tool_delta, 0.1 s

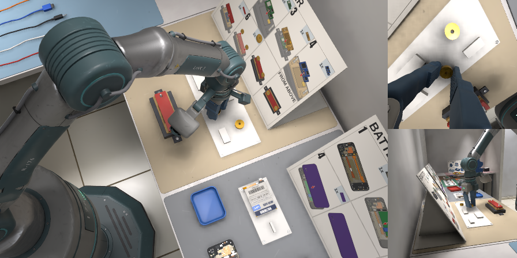R 34 1006 405, -7 99 -9, -60 -12 -79, 26. Camera 1033, -2 94 34, 100 2 0

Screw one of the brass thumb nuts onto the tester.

R495505470501501521490
